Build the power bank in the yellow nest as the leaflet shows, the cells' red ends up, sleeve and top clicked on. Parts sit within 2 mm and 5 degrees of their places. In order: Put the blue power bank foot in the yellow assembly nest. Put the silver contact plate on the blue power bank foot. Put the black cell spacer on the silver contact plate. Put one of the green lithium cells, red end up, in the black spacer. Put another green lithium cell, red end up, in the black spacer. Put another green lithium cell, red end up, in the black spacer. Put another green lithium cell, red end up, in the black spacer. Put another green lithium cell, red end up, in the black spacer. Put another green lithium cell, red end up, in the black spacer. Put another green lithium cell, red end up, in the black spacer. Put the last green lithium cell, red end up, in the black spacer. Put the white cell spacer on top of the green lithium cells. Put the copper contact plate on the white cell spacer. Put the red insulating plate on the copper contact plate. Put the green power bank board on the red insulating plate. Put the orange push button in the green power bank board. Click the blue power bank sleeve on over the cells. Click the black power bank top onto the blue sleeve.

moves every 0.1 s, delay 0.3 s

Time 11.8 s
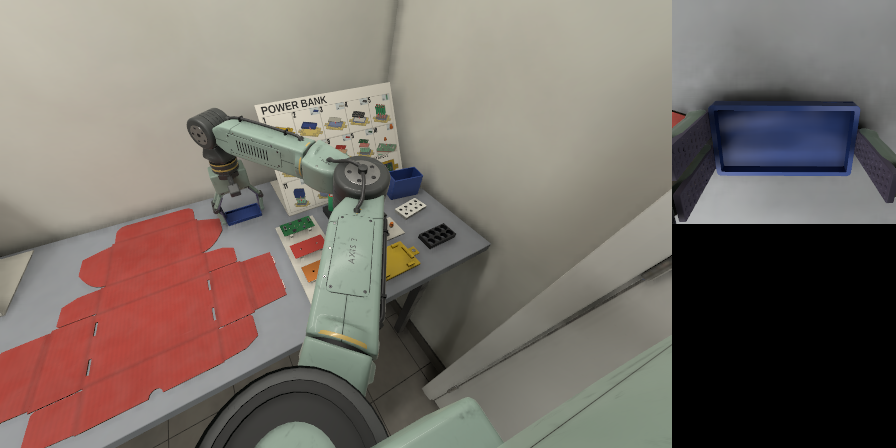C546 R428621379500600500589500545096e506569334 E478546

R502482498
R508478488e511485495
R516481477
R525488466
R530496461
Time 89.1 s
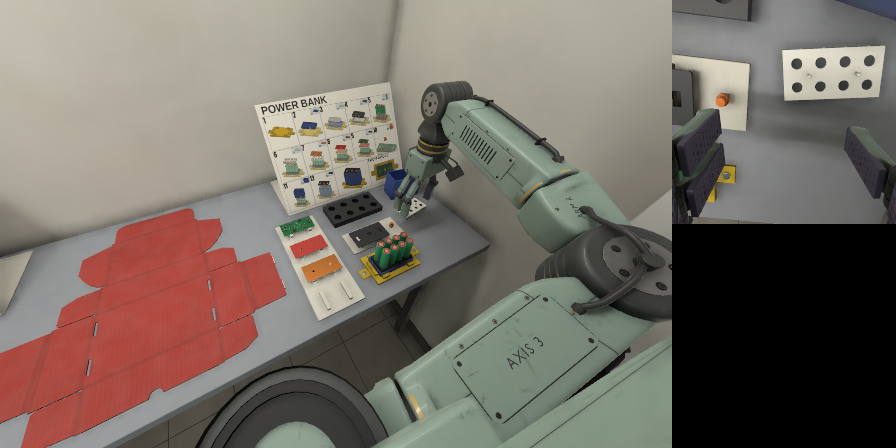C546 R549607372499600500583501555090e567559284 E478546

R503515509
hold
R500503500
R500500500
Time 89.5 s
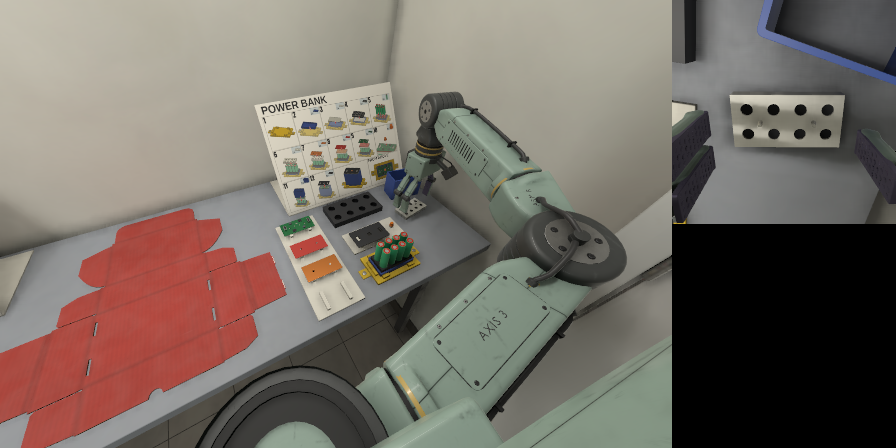C546 R552614383500600499581501558098e563564294 E478546

hold
R500501500
R500505500
R500510500
R500512501
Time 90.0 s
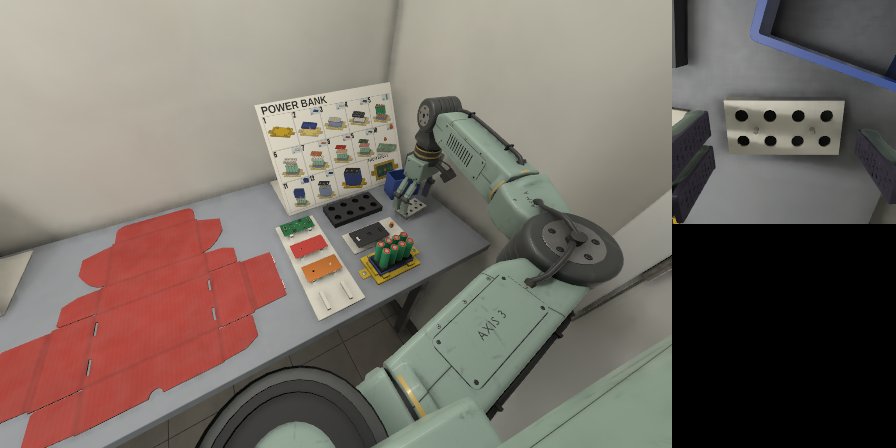C546 R552616384500600500581500559098e563565294 E478546

R500511500
R500508500
R500504500
R500502500
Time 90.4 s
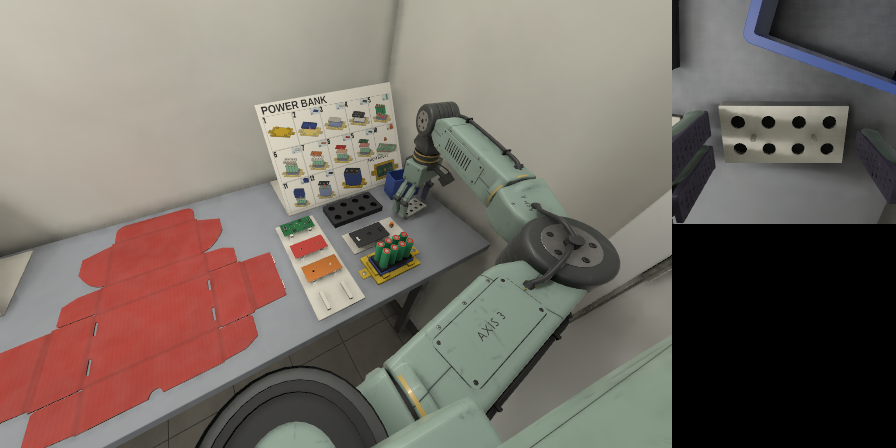C546 R552619384500600500581500559098e563567294 E478546

hold
R500500500500500501487
hold
R500500500500500500500
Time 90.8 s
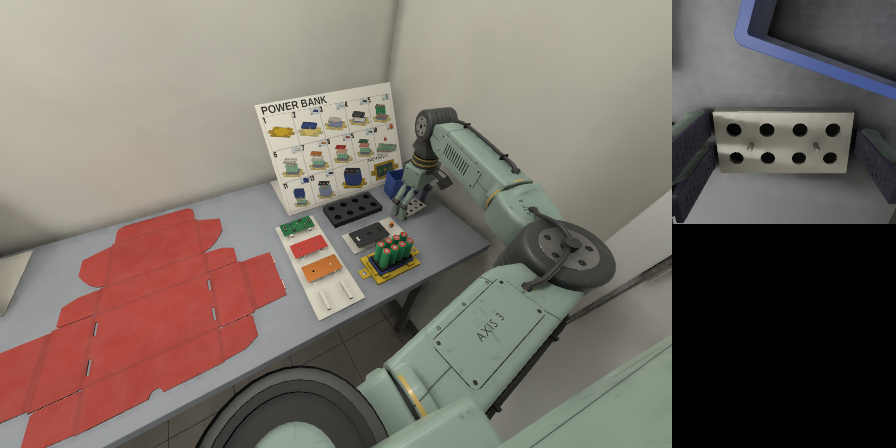C546 R552622384500600500581500559098e563568294 E478546

hold
hold
R500500500500500500494
hold
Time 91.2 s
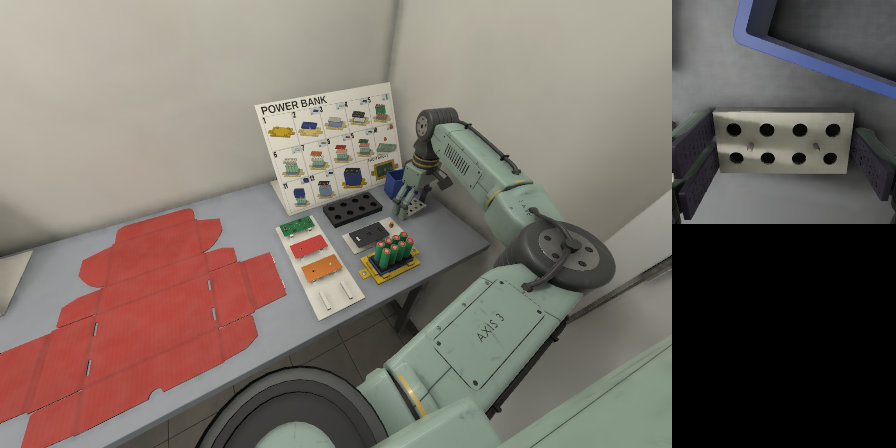C546 R552622384500600500581500559089e563569294 E478546

hold
R500492500
R499483498e499489498
R495478490500501500500e502485492
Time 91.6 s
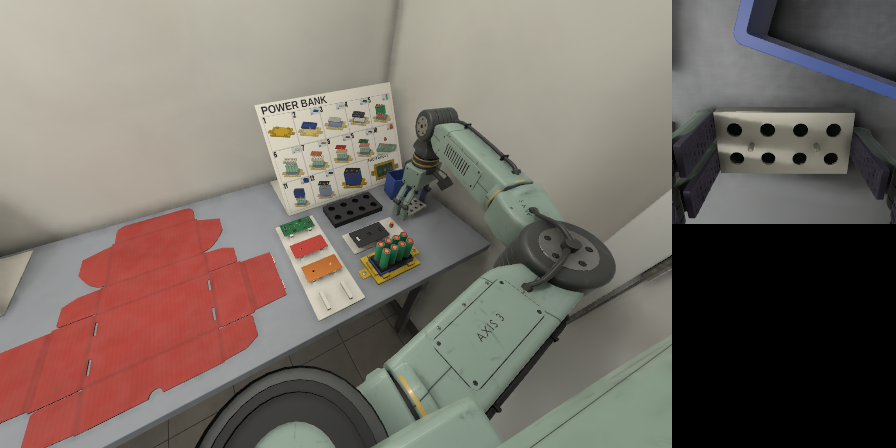C546 R552622384500600500581500559088e563569294 E478546

R491477481500502500500
R487477471500503500500
R483477463499503500500
R481479459499504501500e511486470
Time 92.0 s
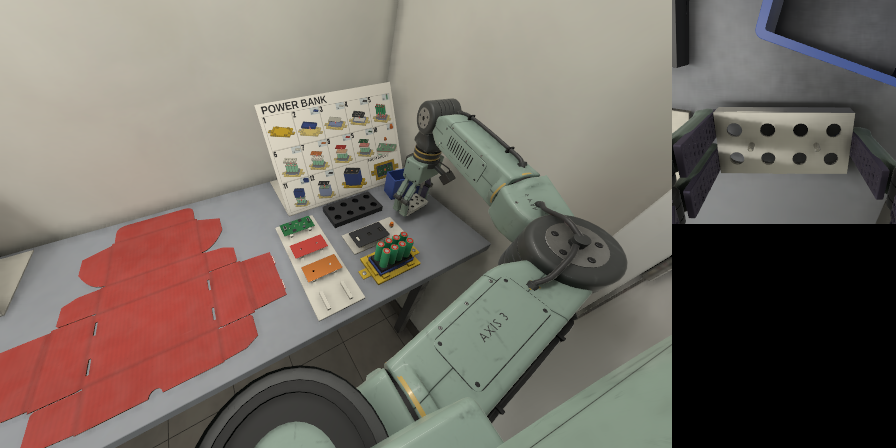C546 R551616382500600500581500558088e564565293 E478546

R480480459499504501500e510487469
R480481458499504501500e508488471
R480482457499504501500e507488470
R480485457499504501500e506491471
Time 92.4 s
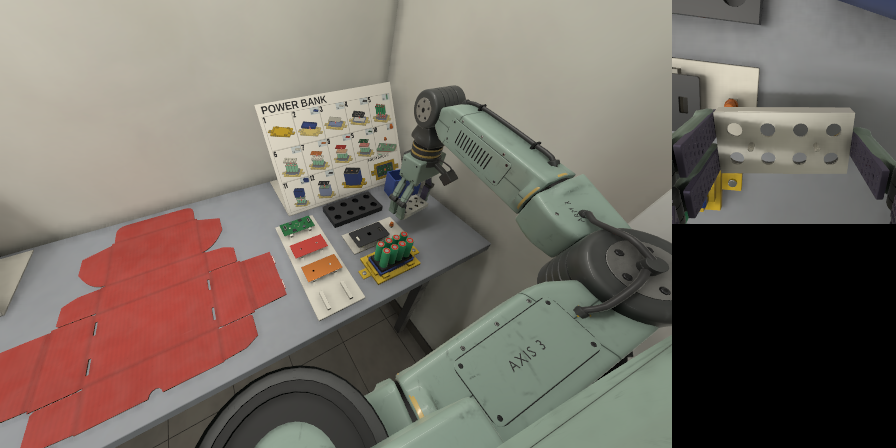C546 R544606367501600501584499554088e568559281 E478546

R480489459499504501500e505492472
R483497464499504501500
R486504470499503501500
R491509481
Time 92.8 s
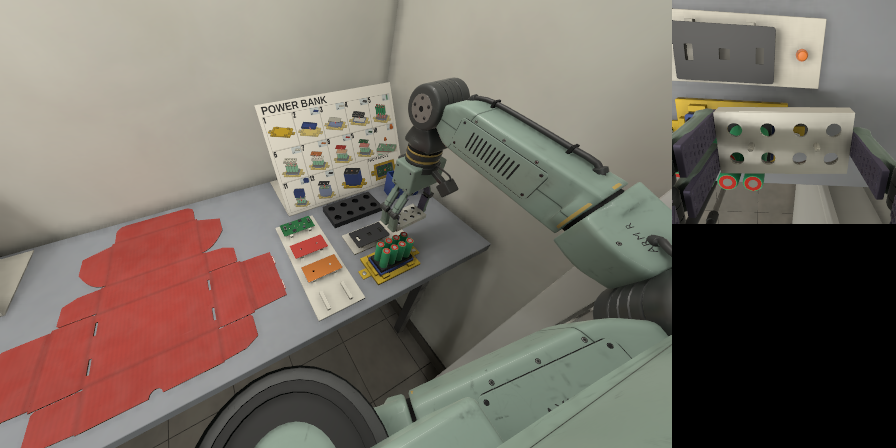C546 R535599349500600501587499549088e571554268 E478546

R495510491
R499507498
hold
R500500500
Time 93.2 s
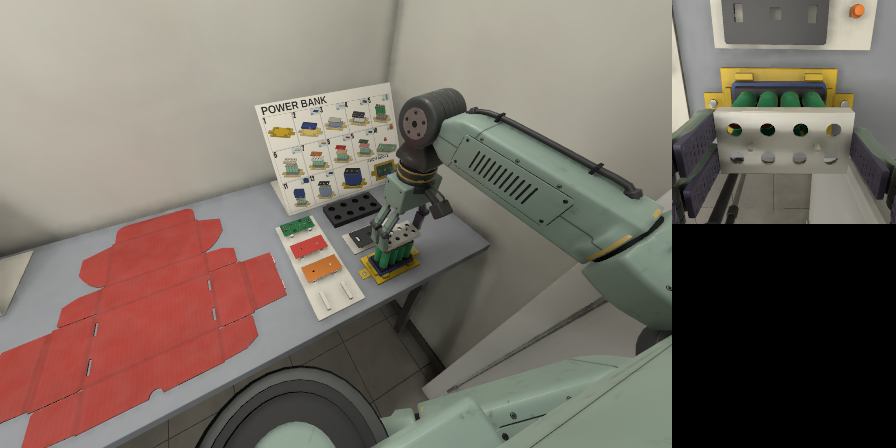C546 R529600337500600501589500545088e573554259 E478546

hold
hold
R500501500
R500502500
R500504500
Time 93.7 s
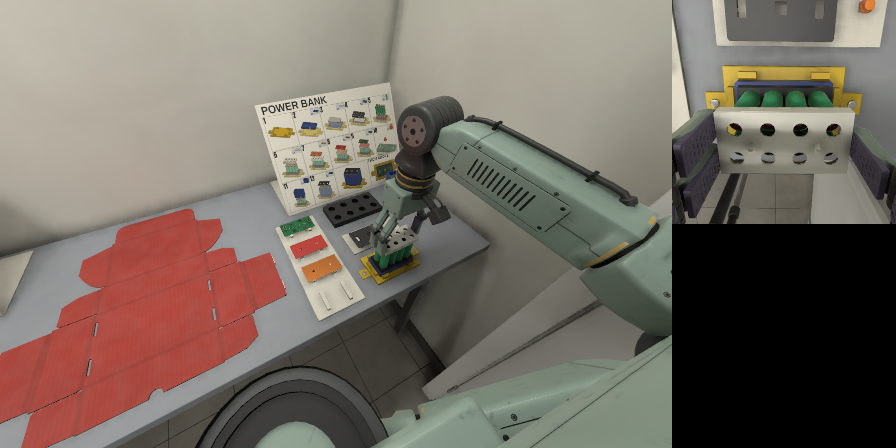C546 R529601336499600500589501545088e574555259 E478546

R500505500
R500506500
R500507500
R500505500e499499500
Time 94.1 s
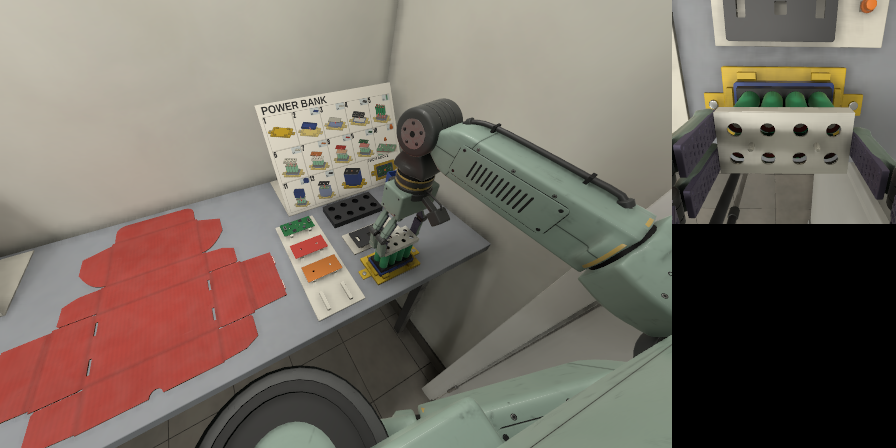C546 R529603336499600500589501545088e574556259 E478546

R500502500
hold
hold
R500500500499500500510
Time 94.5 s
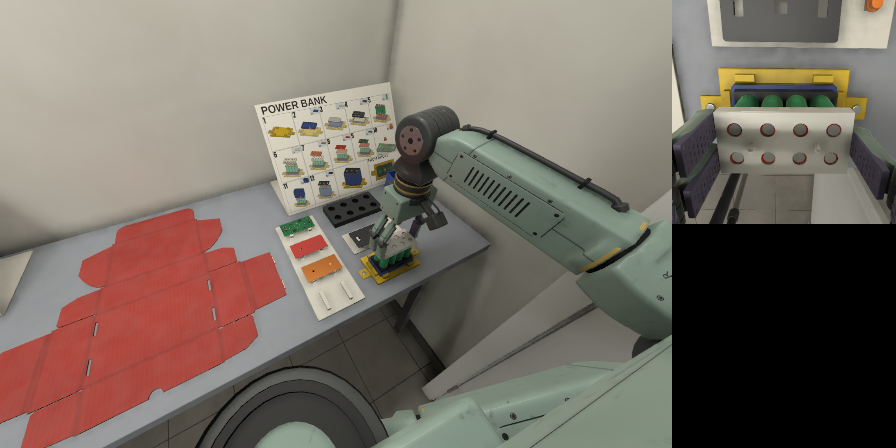C546 R529605336499600500589500546088e574556259 E478546

R500500500499500500506
hold
hold
hold
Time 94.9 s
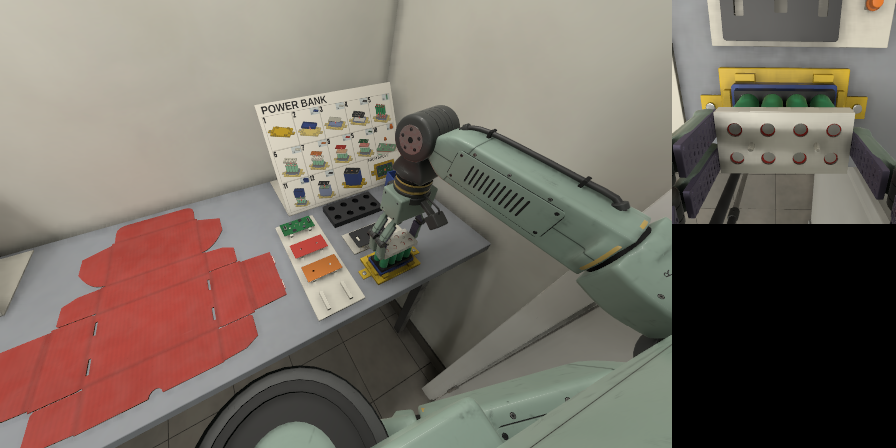C546 R529605336499600500589501545089e574556259 E478546

hold
R500489500
R497479499
R484478497500500500503
R470486496500501500503e493485511
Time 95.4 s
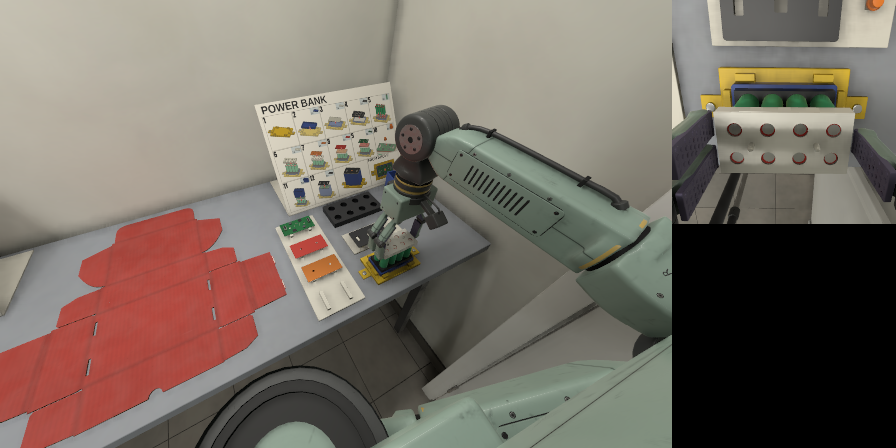C546 R529605336499600499589501545095e574556259 E478546

R458496495e492485516
R453505494e491488520
R451510493e490491524
R452512493501500500500e490495527
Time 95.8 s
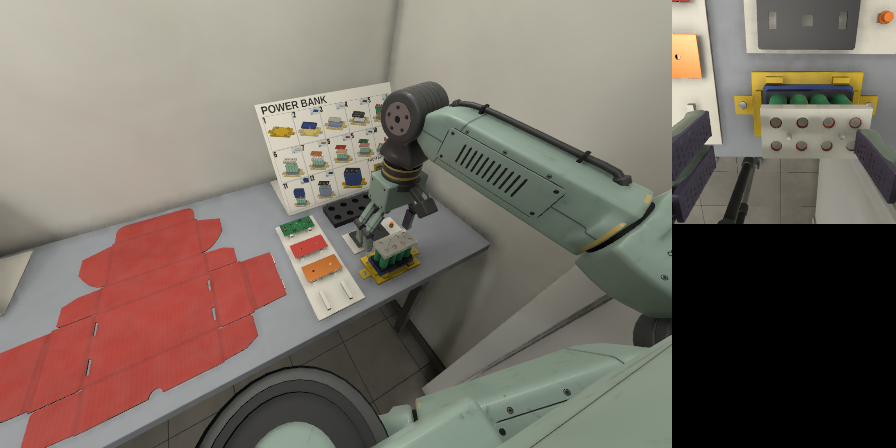C546 R520597335500600500589501545098e572551261 E478546

R458519494e494512532
R466527495e496519531
R474531496
R479530497
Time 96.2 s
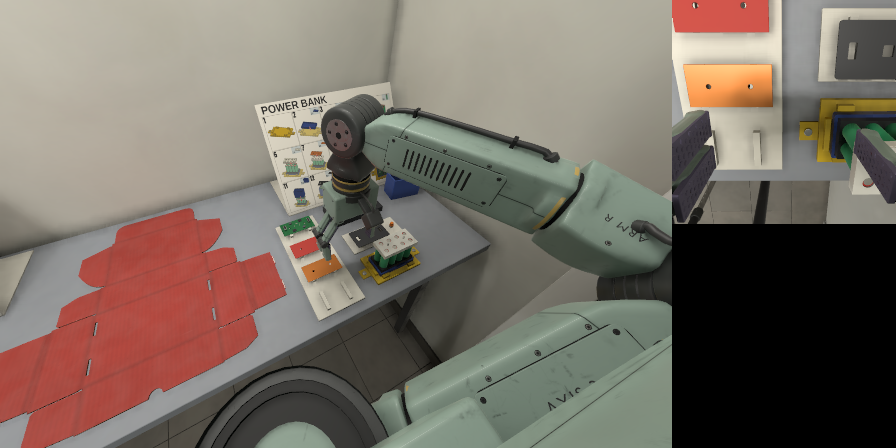C546 R502600332500600500590500545098e568547271 E478546

R486523498
R492516499
R496508500
hold
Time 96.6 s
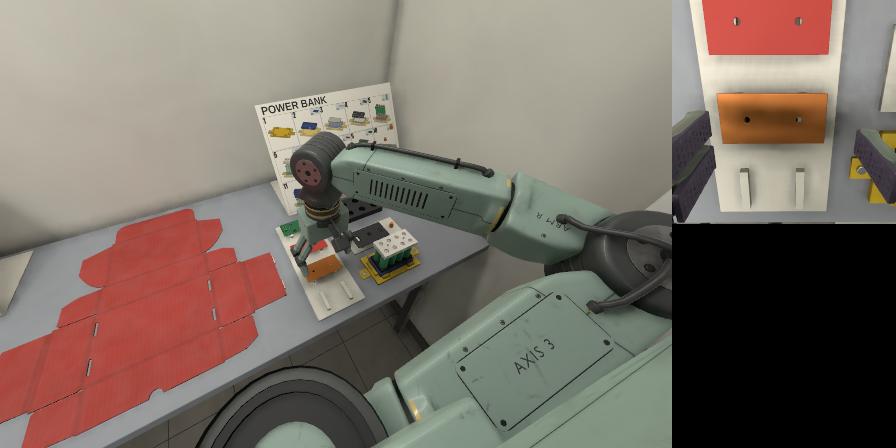C546 R488614331500600500589500545098e566553283 E478546

hold
hold
R500504500
R500508500500499500500
R500507500
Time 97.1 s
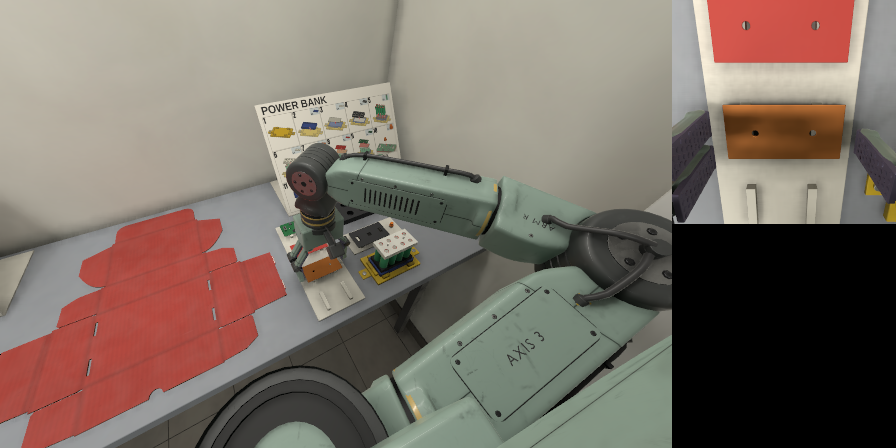C546 R487617331500600500589500545098e565555285 E478546

R500504500
R500502500
R500501500
hold
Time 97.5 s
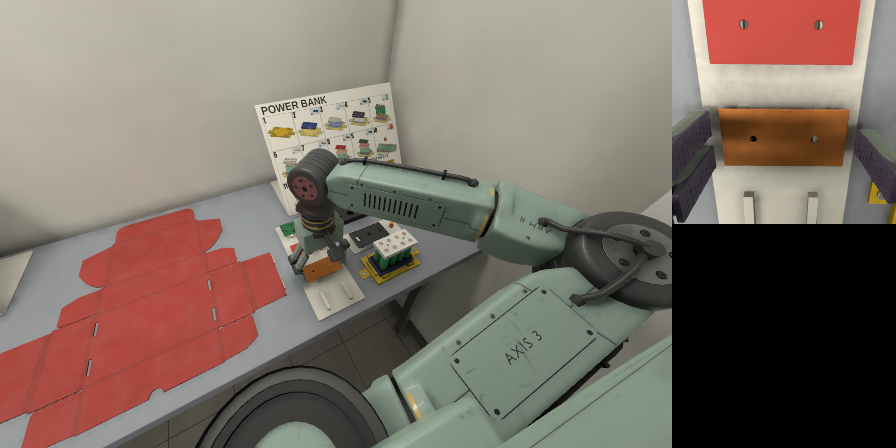C546 R487619331500600500589500545098e566556285 E478546

hold
R500500500500500500487
hold
hold
hold
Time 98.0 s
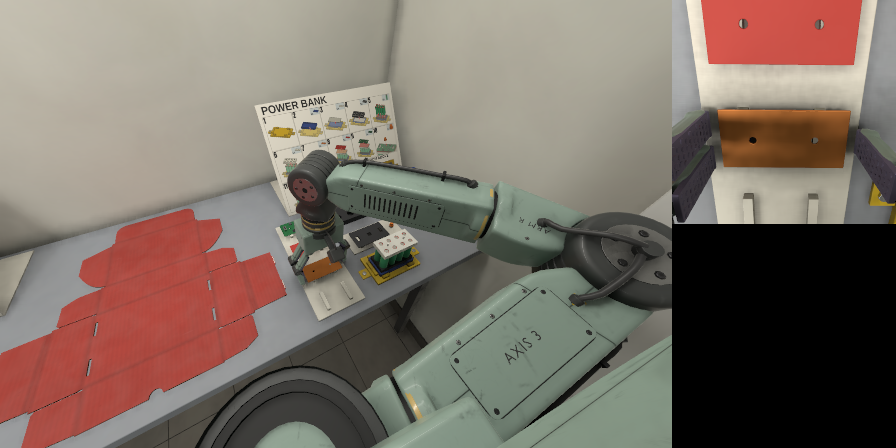C546 R487620331500600500589500545097e566557285 E478546

R500500500500500500495
hold
hold
hold
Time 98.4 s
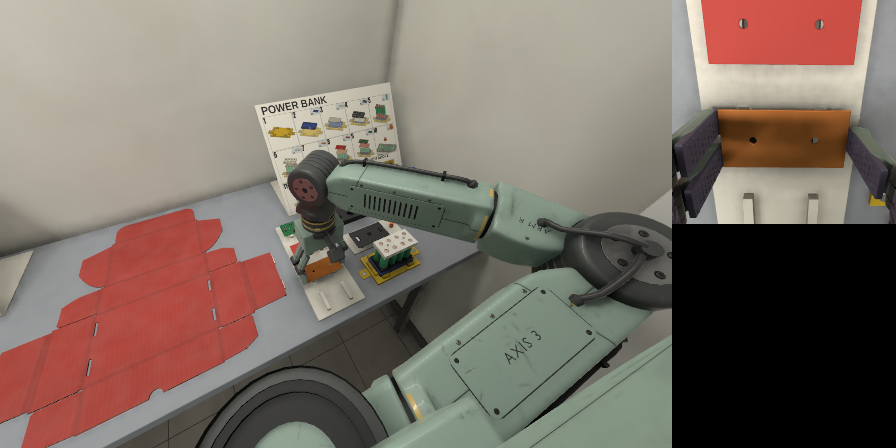C546 R487620331500600500589500545087e566557285 E478546

R501491500e499493497
R504481500e498489494
R512471501e501490488
R520465503e505491482
R525464504e506492480
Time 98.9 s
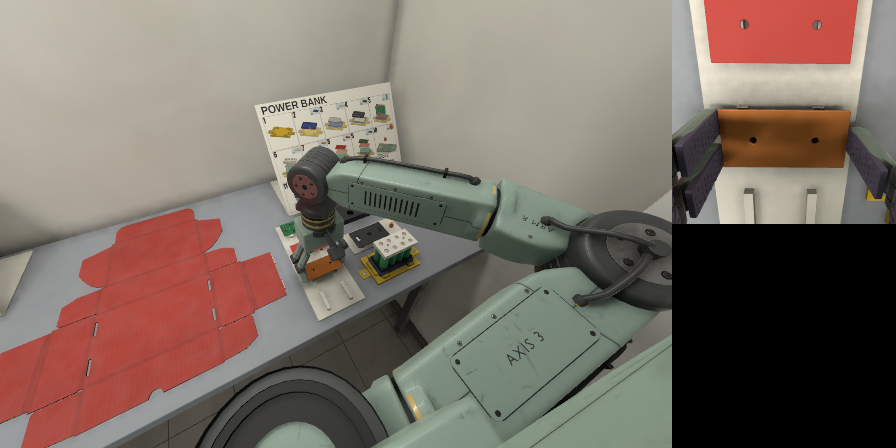C546 R487617330500600500589500545087e565555285 E478546

R530467504e506494479
R538478505e509502476
R546486507e510506474
R550491508e510509475
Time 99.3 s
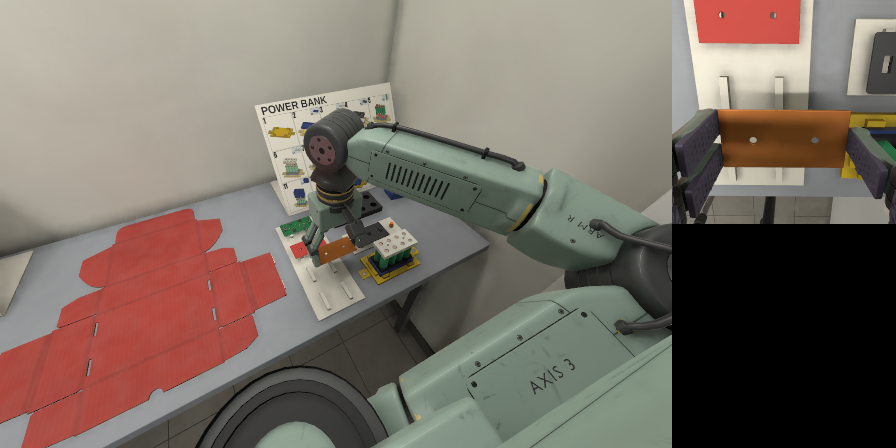C546 R496603332499600501589500546087e567552278 E478546

R548493507e508508478
R543499506e507509482
R534505505e505509487
R521510503
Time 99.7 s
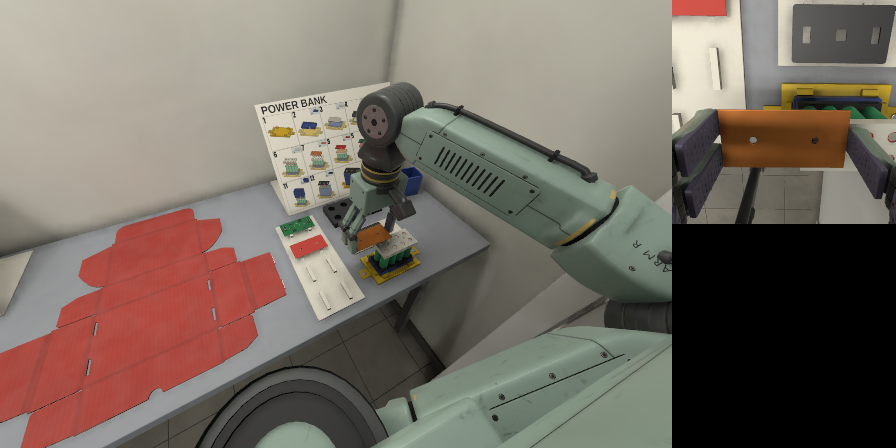C546 R516596334499600500589501546087e571554267 E478546

R509512501
R502508501
hold
R500500500
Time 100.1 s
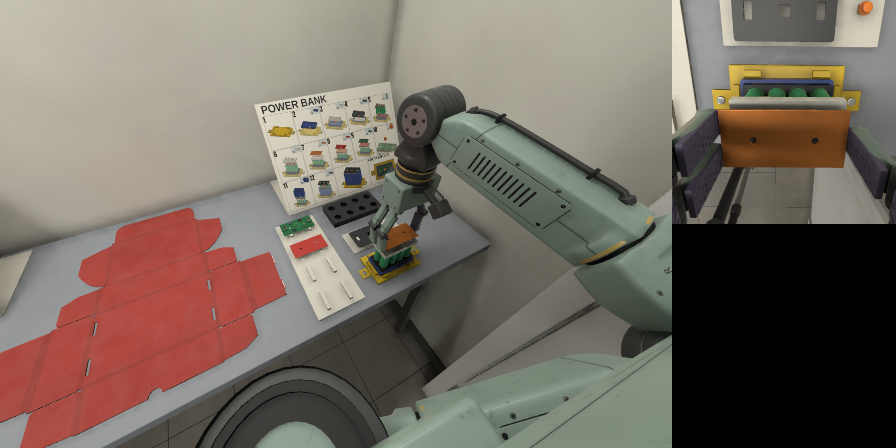C546 R528598336499600500589500545087e574558260 E478546

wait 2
R500501500
R500503500499500500500
R500505500
R499506501
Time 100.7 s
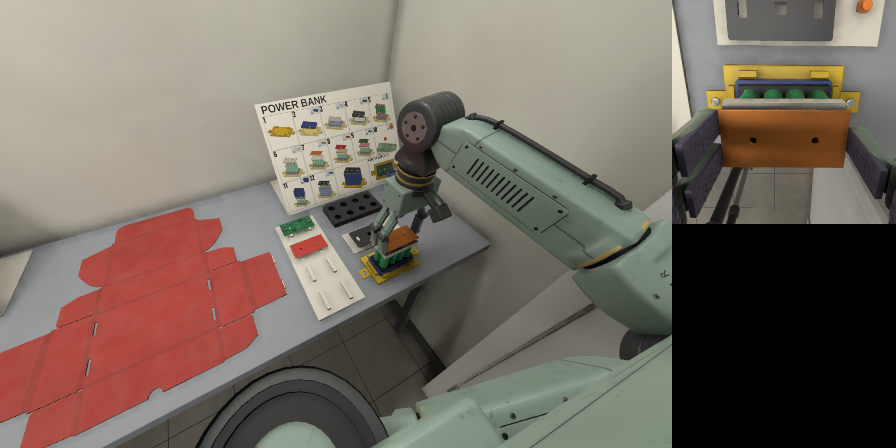C546 R529600336500600500589500545087e574559260 E478546

hold
R500501500
hold
hold
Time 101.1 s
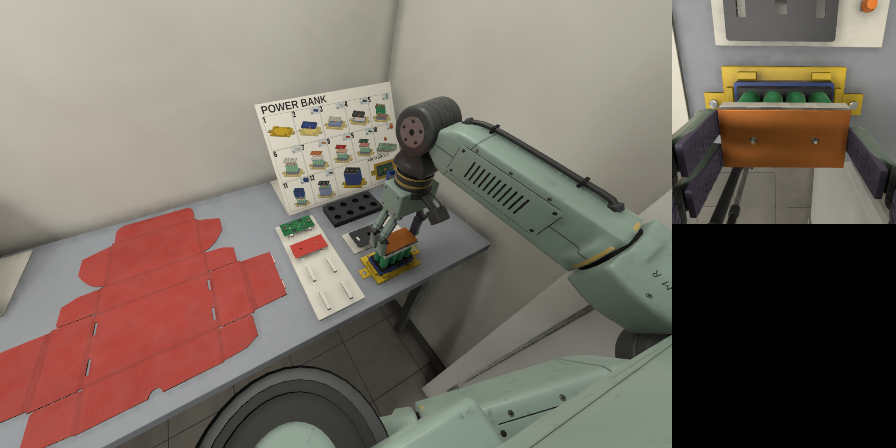C546 R528602336500600499589500545087e574560261 E478546

R500500500500499500510
R500500500500499500506
R500500500500500500500
hold
hold
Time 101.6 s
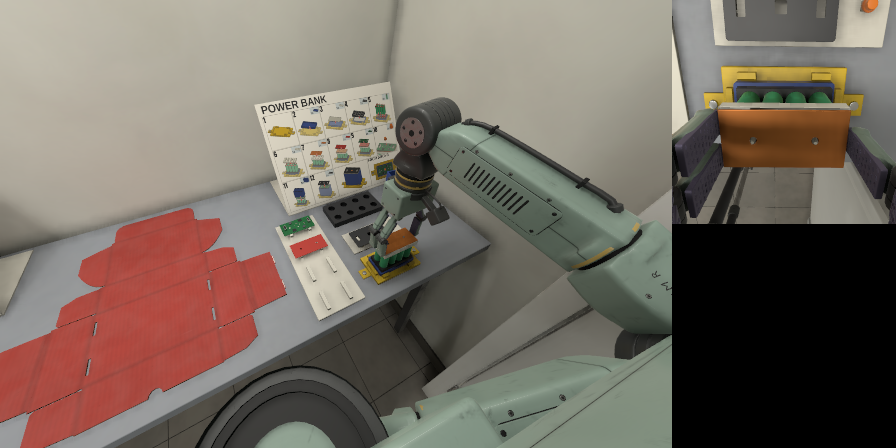C546 R529602336500600500589500546087e574560261 E478546

hold
hold
hold
hold
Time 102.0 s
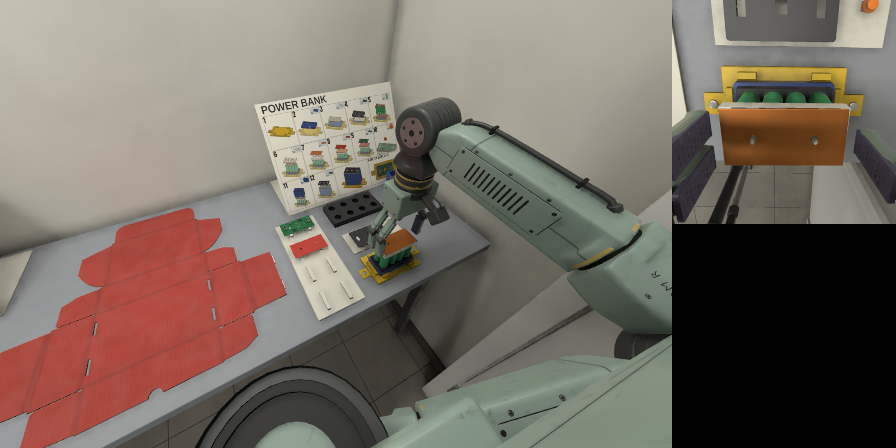C546 R529602336500600500589500546097e574560261 E478546

R496490500500500500503
R490482502
R477485505e493485516
R463495508e491486524
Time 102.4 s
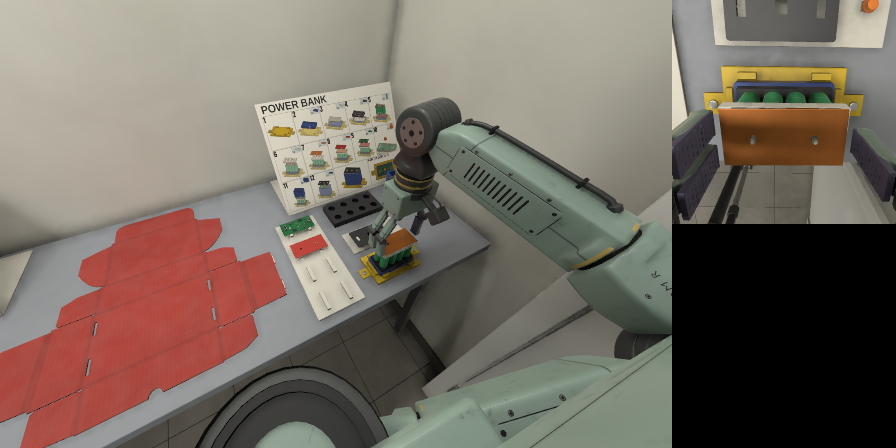C546 R529602336500600500589500546093e574560261 E478546

R456507509e489491531
R454517509e488496533
R453522510
R454522510
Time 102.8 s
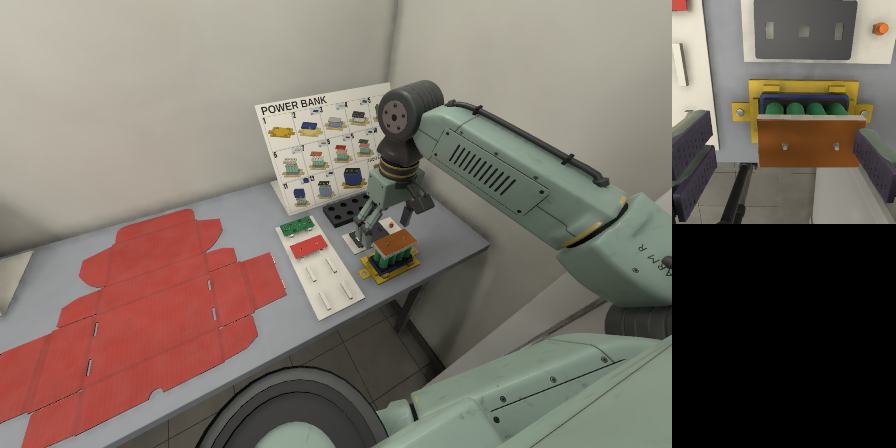C546 R519597338500600500589500546096e572555267 E478546

R454522509
R455521508501501500500e481500535
R461518508e481499530
R467516507e483502526
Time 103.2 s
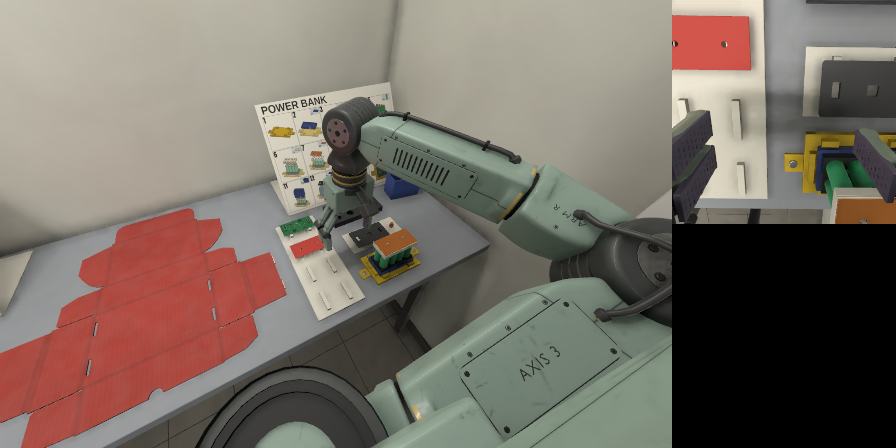C546 R499605343500600499589500546096e566554283 E478546

R477514505e488503518
R487512503
R495507501
hold
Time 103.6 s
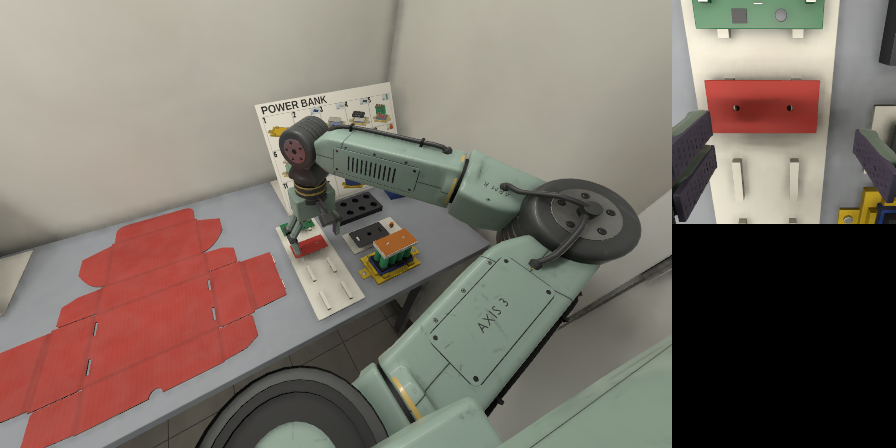C546 R483613346501600500589499545096e557554298 E478546

hold
hold
R500504500
R500507500
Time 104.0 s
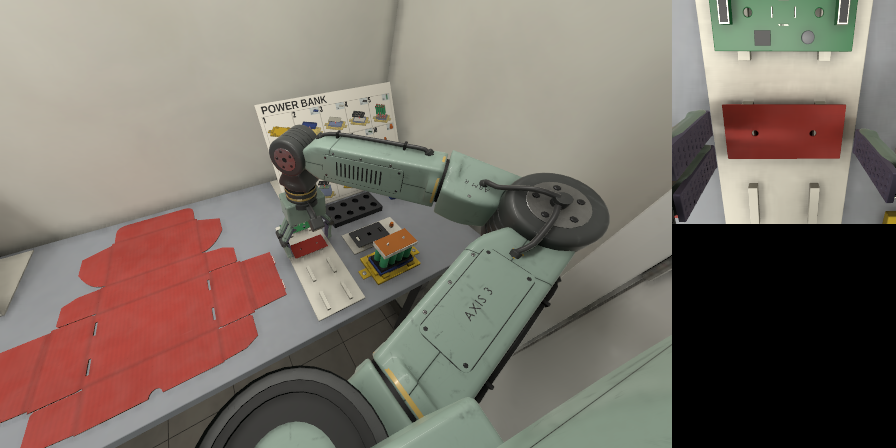C546 R478617347501600500589499545096e555555300 E478546

R500507500
R500504500
R500502500
hold
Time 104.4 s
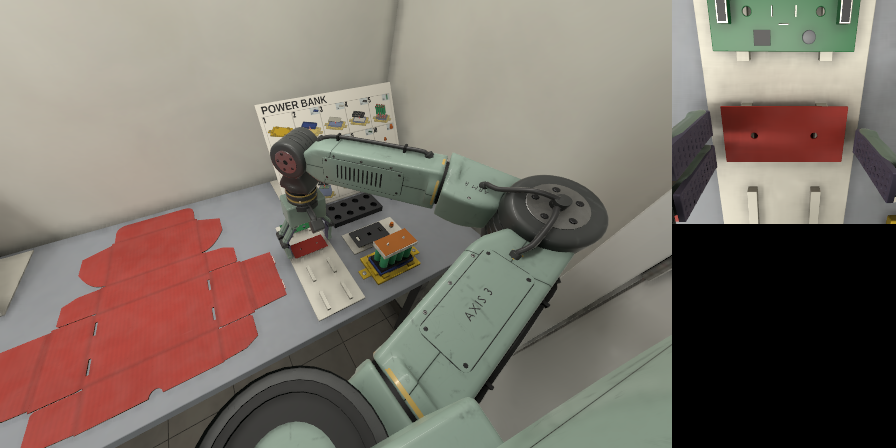C546 R478618347500600500589500545096e556556301 E478546

hold
R500500500500499501488
hold
R500500500500500500500
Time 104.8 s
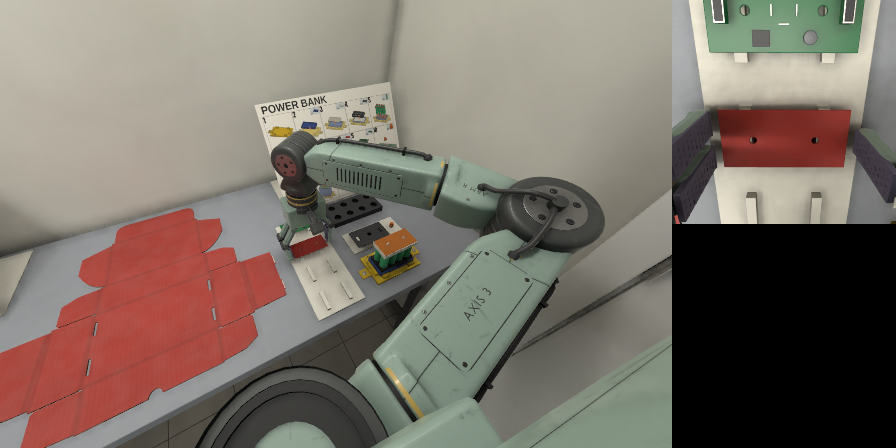C546 R478620347500600500589500545096e556557301 E478546

R500500500
hold
hold
R500500500500500500495
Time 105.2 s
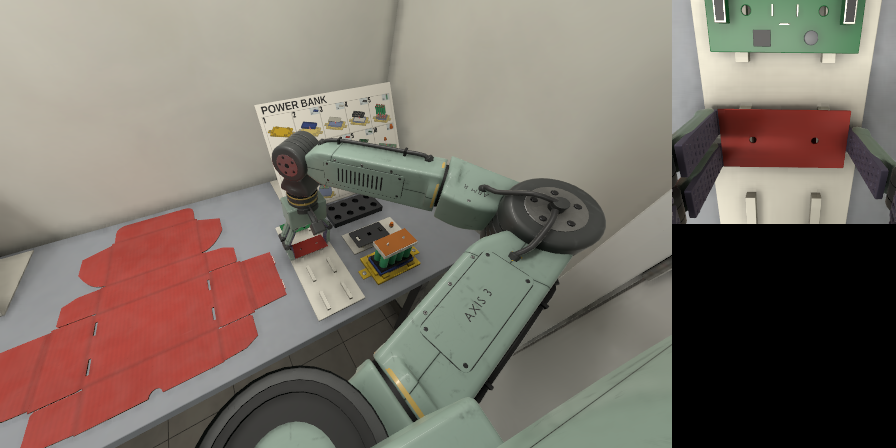C546 R478620347500600500589500546088e556557301 E478546

hold
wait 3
R502491500
R507482499
R521477496
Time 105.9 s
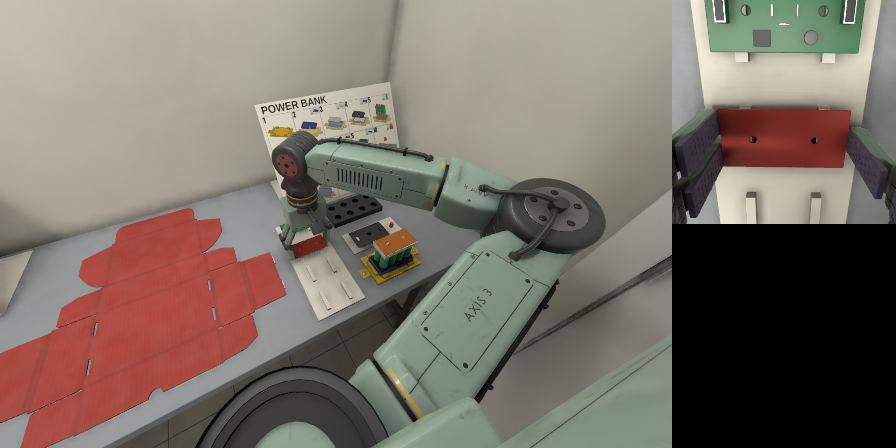C546 R478619347500600500589500546087e556557301 E478546

R535477493e518492470
R543476491e521493463
R546474490e520495461
R548475490e518499462
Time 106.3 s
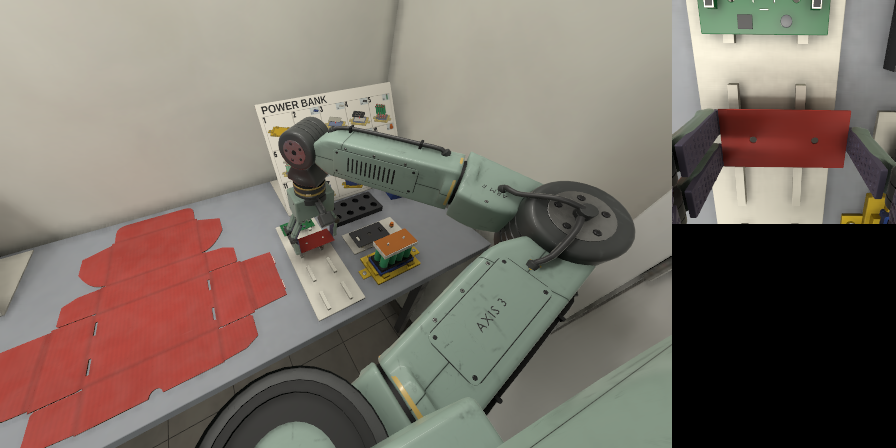C546 R484612346500600500589500546087e558555297 E478546

R549477490e516500463
R549480490e514502464
R548484490e512504466
R543494492e510507471
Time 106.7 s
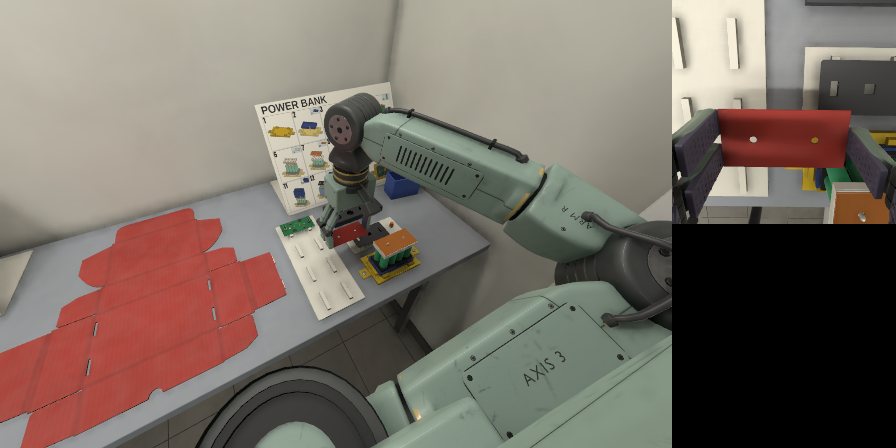C546 R504601341499600501589500546087e567553280 E478546

R537504493e508509476
R523511495e505508485
R511512498
R503507500
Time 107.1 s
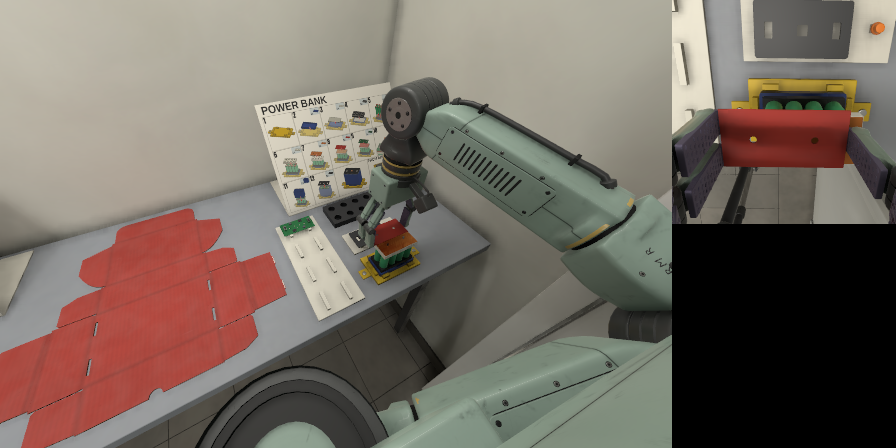C546 R522596337499600501589501546087e573556265 E478546

R500502500500499500500
hold
hold
R500501501
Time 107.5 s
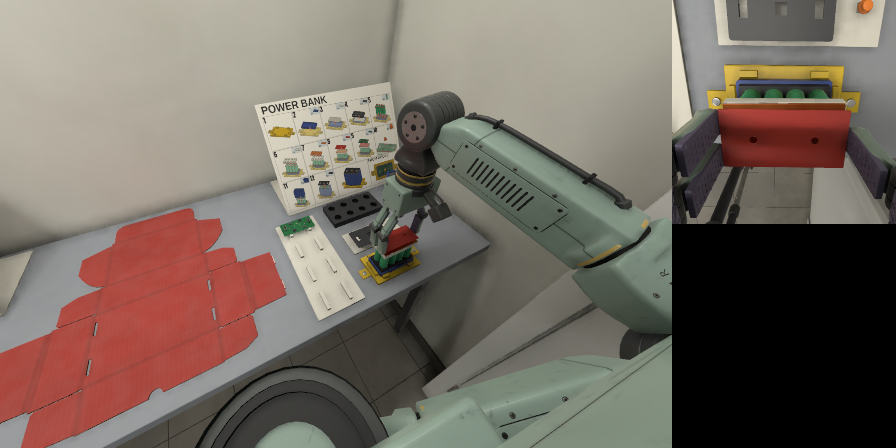C546 R529600336500600500589500546087e574559260 E478546

R500503501
R500505500499500500500
R500506500
hold
R500501500
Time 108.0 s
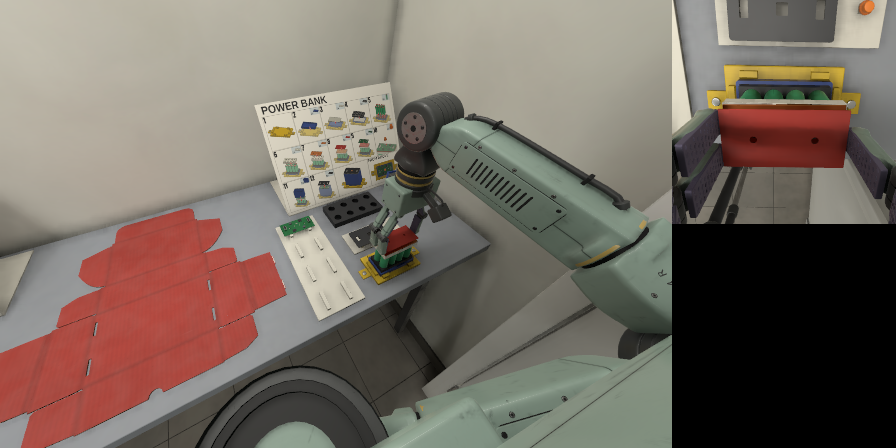C546 R529600336500600500589500546087e574559260 E478546

hold
hold
R500500500500500500510
R500500500500500500506
hold
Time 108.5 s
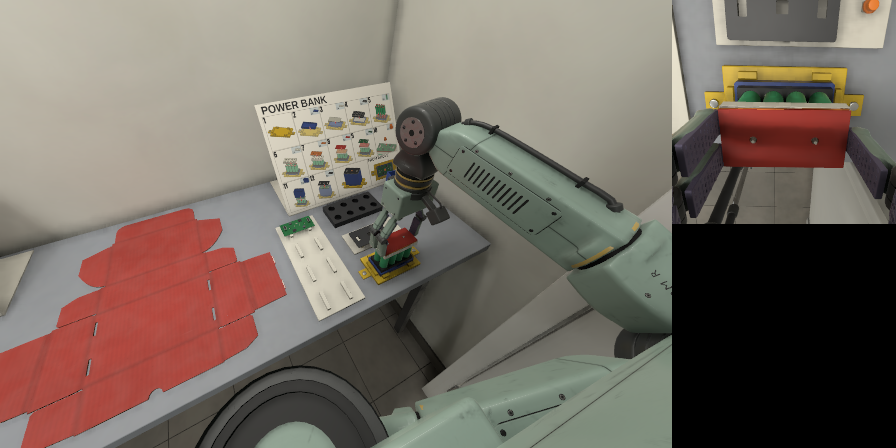C546 R529602336500600499589501546087e574560261 E478546

hold
hold
hold
R496490502500500500503
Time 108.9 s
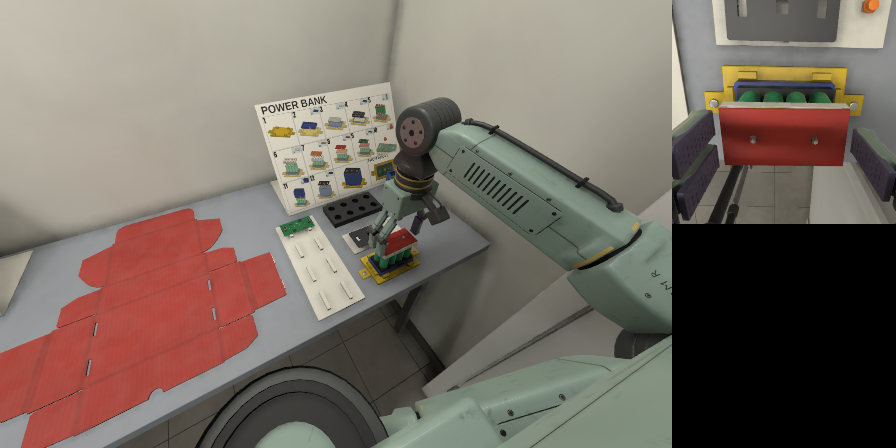C546 R529602336500600499589501546093e574560261 E478546

R490482505
R477486511
R464496517e488486531
R457506520
R454512521501501500500
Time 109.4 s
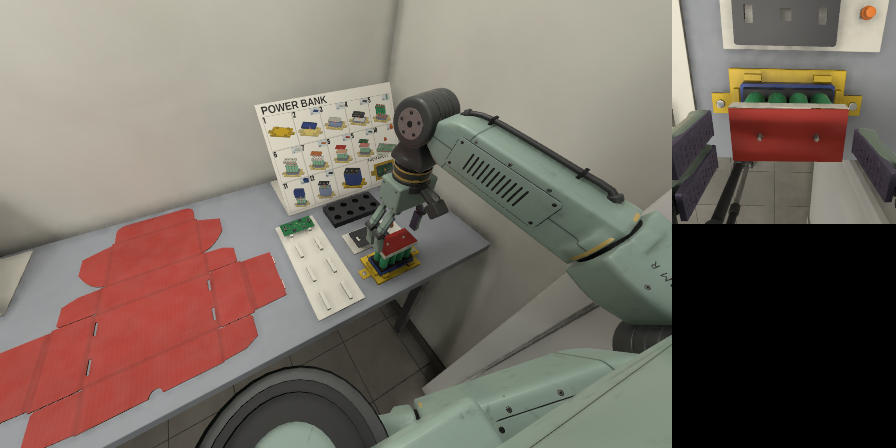C546 R527598337500600499589501546096e574558263 E478546

R454515522
R454515522
R454515521e476498540
R455515521e474498538
